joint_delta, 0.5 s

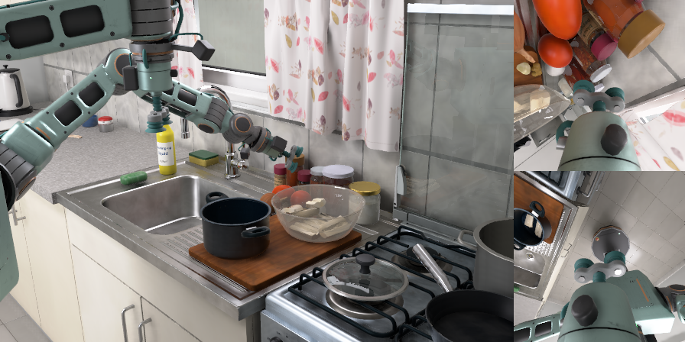R joints 154 -12 28 61 -68 -92 99, 456 50 384, 0 0 -100, 0 -100 0, 40. L joints 139 45 -12 76 -9 0 87, 673 660 130, 82 20 -53, 31 62 72, 40. Torso joints 642. Camera 679 -818 603, -7 94 -32, 100 7 -3

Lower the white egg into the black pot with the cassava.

R501500501500501500500500 L403453567489557533567500
